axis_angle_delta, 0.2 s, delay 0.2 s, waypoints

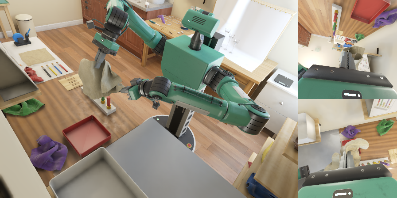R 680 -96 1277, 49 0 -87, 0 -100 0, 2. L 620 17 1187, 16 -83 -54, 98 18 1, 2. Base. Camera 1036 499 1727, -58 -46 -67, -71 69 14

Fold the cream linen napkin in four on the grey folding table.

right position: -0.1 -0.8 -1.5; rotation: -0.32 -0.38 -0.87 0.3; gripper: 0.0
left position: 0.5 2.5 4.4; rotation: 0.98 0.13 -0.17 14.1; gripper: 0.0
base: 0.0 0.0 0.0
